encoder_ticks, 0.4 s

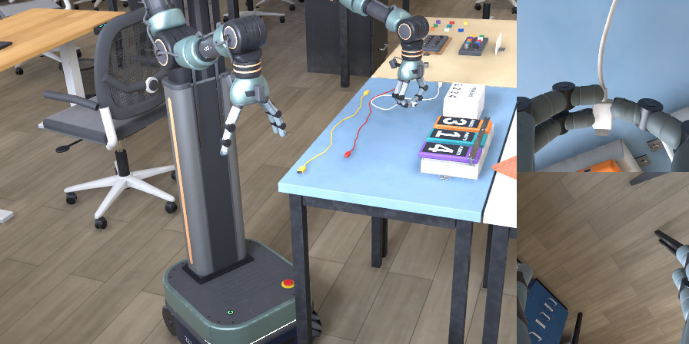R joints 26 0 86 0 -112 -90, 544 -237 234, 0 0 -100, 0 100 0, 126, tips 0 -75 146, 12 74 147, -12 74 147. L joints -11 38 86 39 -76 -94, 352 465 61, 0 -1 -100, 2 100 -1, 8, tips 0 15 129, 12 -7 130, -12 -13 130. Torso joints 902. Base. Camera 1694 -988 839, -75 49 -45, 58 81 -7
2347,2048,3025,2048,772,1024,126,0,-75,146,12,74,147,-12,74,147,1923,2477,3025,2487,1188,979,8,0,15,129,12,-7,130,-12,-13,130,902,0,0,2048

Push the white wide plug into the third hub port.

2348,2048,3023,2047,773,1024,126,0,-75,146,12,74,147,-12,74,147,1861,2585,2951,2624,1292,1110,0,0,-2,118,12,5,122,-12,2,122,902,0,0,2048
